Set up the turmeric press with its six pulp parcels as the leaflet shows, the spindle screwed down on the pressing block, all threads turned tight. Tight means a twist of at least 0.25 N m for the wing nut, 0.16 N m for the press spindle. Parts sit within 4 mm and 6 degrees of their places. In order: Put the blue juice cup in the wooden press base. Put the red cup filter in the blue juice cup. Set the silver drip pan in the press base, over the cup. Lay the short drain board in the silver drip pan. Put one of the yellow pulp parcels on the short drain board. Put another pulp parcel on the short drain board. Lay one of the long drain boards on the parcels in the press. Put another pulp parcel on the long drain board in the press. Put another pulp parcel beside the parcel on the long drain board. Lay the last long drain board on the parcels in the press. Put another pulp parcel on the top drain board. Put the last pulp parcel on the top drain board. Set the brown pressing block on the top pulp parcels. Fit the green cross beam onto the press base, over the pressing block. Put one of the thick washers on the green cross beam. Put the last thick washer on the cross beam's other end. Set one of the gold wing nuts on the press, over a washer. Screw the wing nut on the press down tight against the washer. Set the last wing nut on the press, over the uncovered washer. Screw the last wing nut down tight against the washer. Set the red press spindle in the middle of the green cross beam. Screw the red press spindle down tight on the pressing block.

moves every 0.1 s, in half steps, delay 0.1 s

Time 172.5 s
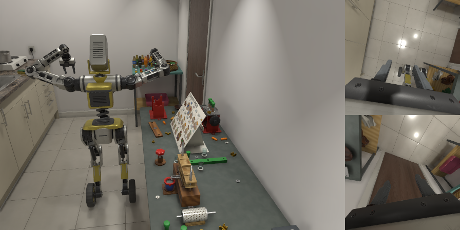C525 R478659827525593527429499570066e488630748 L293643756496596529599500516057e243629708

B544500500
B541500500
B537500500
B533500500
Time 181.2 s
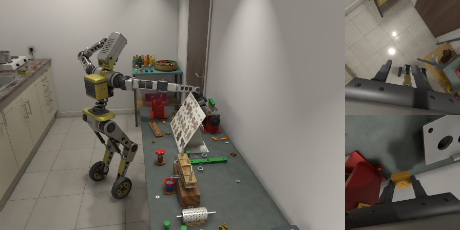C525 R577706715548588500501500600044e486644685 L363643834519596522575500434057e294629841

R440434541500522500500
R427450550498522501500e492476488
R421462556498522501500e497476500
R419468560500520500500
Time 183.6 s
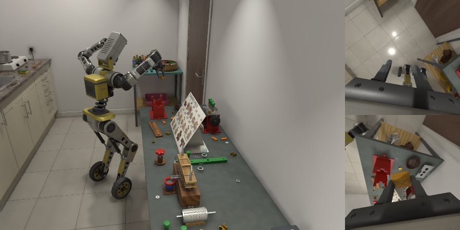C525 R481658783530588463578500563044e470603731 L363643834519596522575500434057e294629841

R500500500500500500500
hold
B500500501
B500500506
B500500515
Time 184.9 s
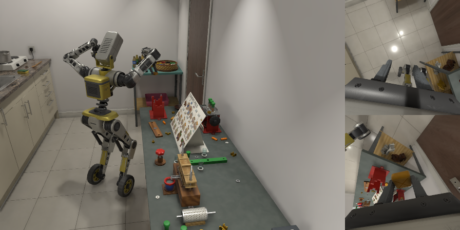C525 R462658814539588473557500582044e467603759 L334643830512596527591500458057e268629820

B500500577
B500500577
B500500576
B500500574
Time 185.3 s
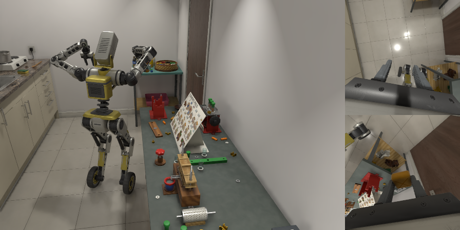C525 R440658835545588483536500593044e458603782 L312643820506596529598500481057e251629794

B500500570
B500500565
B500500558
B500500550
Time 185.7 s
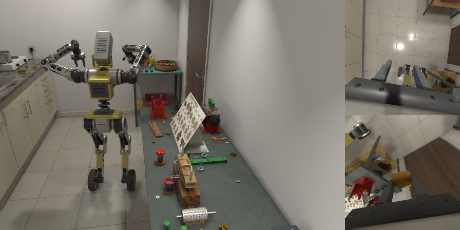C525 R417658848547588493515500599044e445603801 L295643807500596529600500502057e240629768

B500500541
B500500532
B500500522
R502500500 B500500511
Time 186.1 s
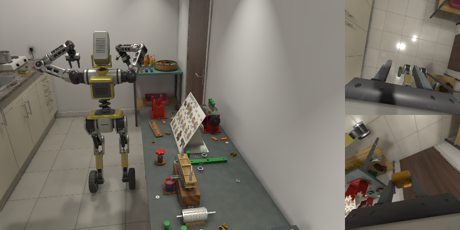C525 R403658854548588498503500600044e436603811 L287643798496596529599500514057e237629751

L502500502 B499500503
R502500500 B495500500
B490500500
B485500500
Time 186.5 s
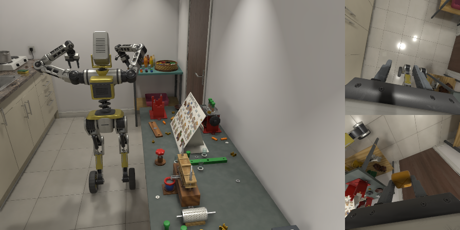C525 R403658852548588499502500600044e435603810 L287644795496596529599500515057e237629747

R500498498 B479500500
B474500500
B470500500
B465500500
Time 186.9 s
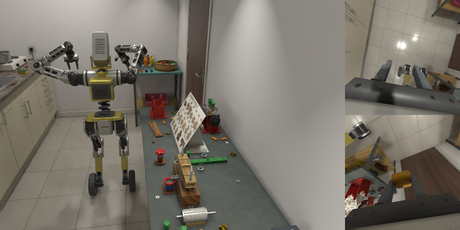C525 R404658841548588499502500600044e436603800 L289644784496596529599500515057e239629736

B460500500
B456500500
B452500500
B449500500
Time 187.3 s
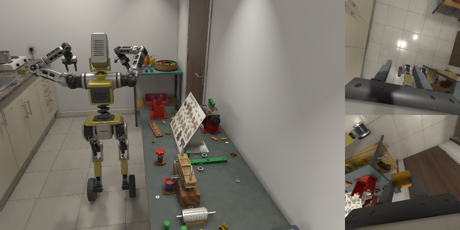C525 R407658825548588499502500600044e438603786 L291644768496596529599500515057e241629722

B445500499
B442500499
B439500500
B436500500
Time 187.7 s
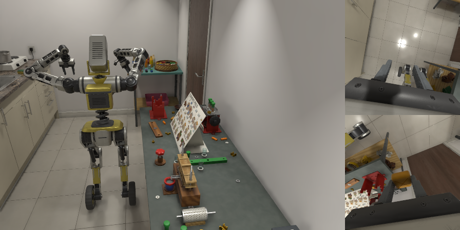C525 R411658797548588499502500600044e443603755 L296644740496596529599500515057e245629692

B433500500
B431500500
B430500500
B429500500
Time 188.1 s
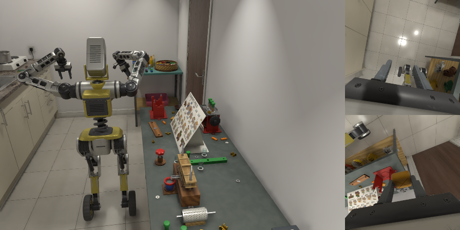C525 R415658770548588499502500600044e447603732 L300643713496596529599500515057e249629669

B428500500
B428500500
B428500499
R500500500 B428500499
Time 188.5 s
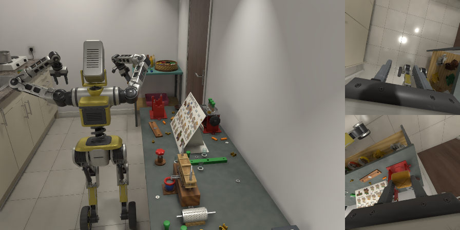C525 R420658738548588499502500600044e451603701 L304643682496596529599500515057e253629638

B428500500
B429500500
B430500500
B432500500
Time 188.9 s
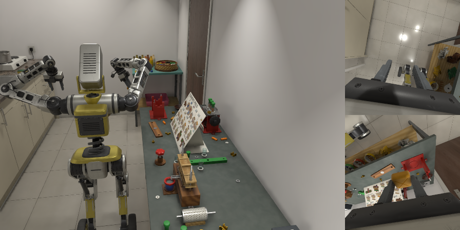C525 R425658706548588499502500600044e456603669 L309643650496596529599500515057e258629606

B435500500
B437500500
B440500500
B443500500
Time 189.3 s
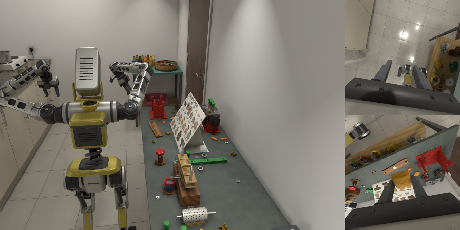C525 R429658678548588499502500600044e461603639 L313644621496596529599500515057e263629577

B446500500
B450500499
B454500499
B458500500
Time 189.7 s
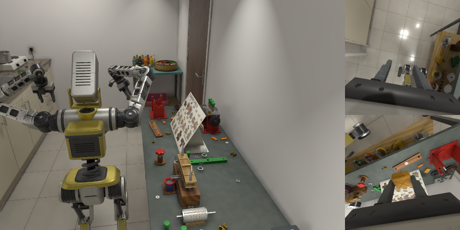C525 R433657652548588499503500600044e465603610 L317643596496596529599500515057e267629548

B462500500
B467500500
B472500500
B476500500
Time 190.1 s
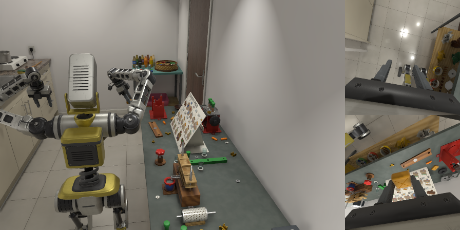C525 R436657637548588499503500600044e467603595 L320643581496596529599500515057e269629533

B481500500
B487500500
B492500500
hold
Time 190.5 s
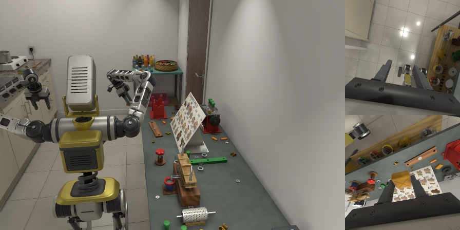C525 R436657631548588499503500600044e468603590 L320643575496596529599500515057e270629527

B500500496
B500500490
B500500482
B500500475
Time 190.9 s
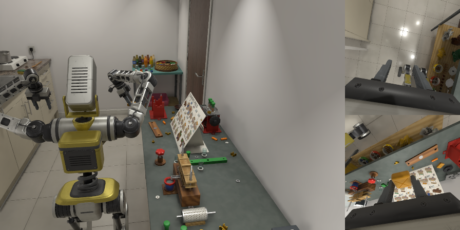C525 R440658629548588497506500600044e471603587 L322644577497596529599500512057e271629530

R502500500 B500500468
B500500461
L502500500 B500500454
R500500500500502500500 B499500449
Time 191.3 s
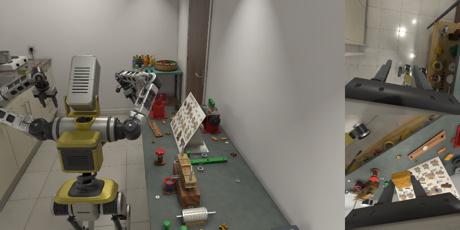C525 R454658624547588492517500598044e479603578 L331644585500596529600500500057e274629545

B499500443
R500500498 B500500438
B501500434
R502500500 B500500430
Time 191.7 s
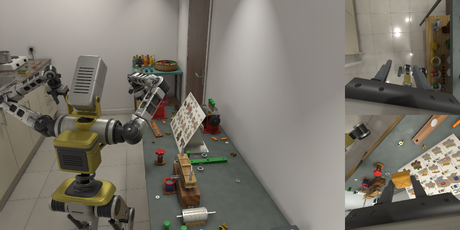C525 R474658611544588483536500593044e490603561 L346644597506596529598500481057e283629568

B500500426
L502498500 B500500423
B500500421
B500500419
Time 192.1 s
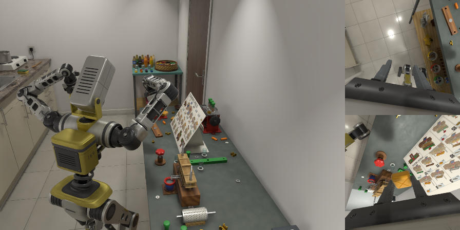C525 R493658593540588474555500584044e498603544 L365643606511596527592500461057e295628588

B500500418
B500500419
B500500419
B500500420
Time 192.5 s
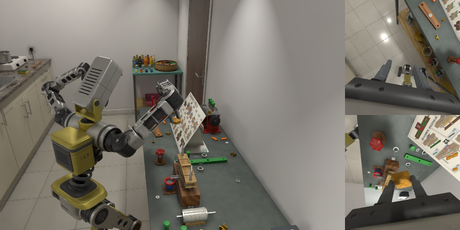C525 R513658563531588464576500565044e504603511 L393643611519596522578500437057e324628616

B500500422
B500500425
B500500428
B500500431
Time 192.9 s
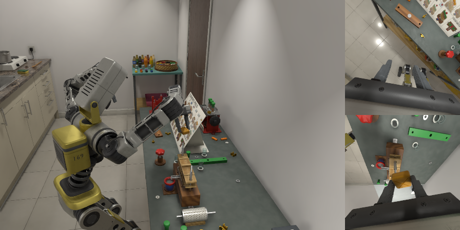C525 R522658535522588457589500545044e501603487 L417643609523596518561500420057e351628630

B500500435
B500500440
B500500446
L497500501 B500500452
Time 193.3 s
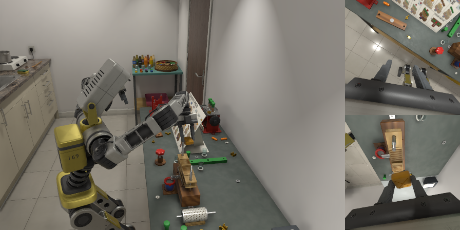C525 R524658511513588454596500528044e494603468 L435643604526596513545500410057e374628637

R499498502 B500500458
B500500464
R499500502 B500500471
B500500478
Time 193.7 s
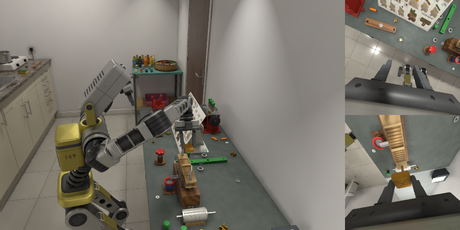C525 R523658497508588453599500516044e489603457 L445643599527596510534500406057e389628639

B500500486
R499500502 L499500502 B500500493
hold
hold
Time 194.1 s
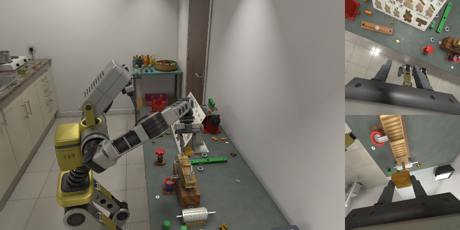C525 R523658493507588453599500514044e487603455 L448643598528596509531500405057e392629639

hold
hold
R501516503
R503534505
R502552507
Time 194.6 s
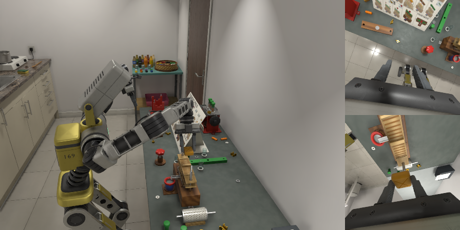C525 R523660494507588453599500514044e488605455 L448643598528596509531500405057e392629639

R503564509500498500500
R503564509
R501556509
R502540507
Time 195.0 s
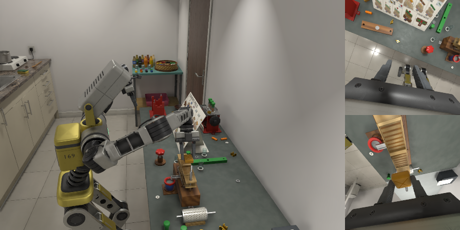C525 R524672495507588453599500515044e491609457 L448643598528596509531500405057e392629639

R501524504
R501510503
hold
hold
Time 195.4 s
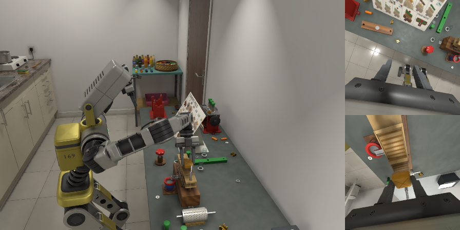C525 R524678496507588453599500515044e493612458 L448643598528596509531500405057e392629639

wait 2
R500512500
R501524503
R501526503
R499520502
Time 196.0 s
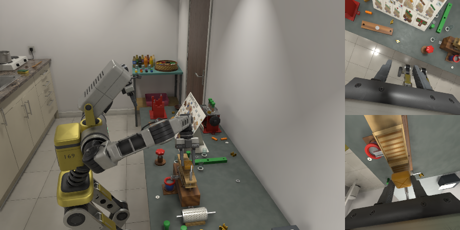C525 R524681497507588453599500515044e494613459 L448643598528596509531500405057e392629639

R497518501
R500518500
R500516500
R500514500
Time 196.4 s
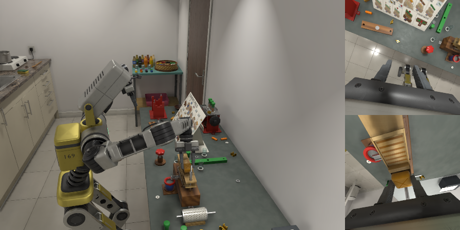C525 R524686497507588453599500515044e495615459 L448643598528596509531500405057e392629639

hold
hold
hold
R500500500500498500513
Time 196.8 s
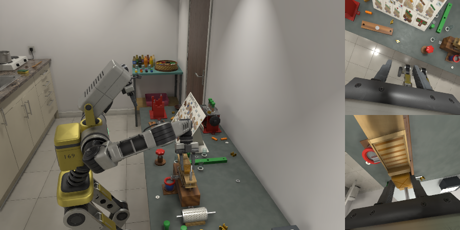C525 R524687497507588453599500515044e495616459 L448643598528596509531500405057e392629639

hold
hold
hold
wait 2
R500480500
